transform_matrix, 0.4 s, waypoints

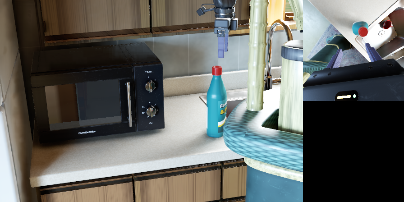R 217 378 508, 1 2 -100, 96 28 1, 70. Camera -1191 -263 913, 78 52 -35, 55 -84 -4
matrix: -0.275 0.961 0.006 0.217 0.961 0.275 0.019 0.378 0.017 0.011 -1.000 0.508; gripper: 0.070

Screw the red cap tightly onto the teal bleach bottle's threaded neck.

matrix: -0.275 0.962 0.004 0.211 0.961 0.275 0.015 0.373 0.013 0.008 -1.000 0.512
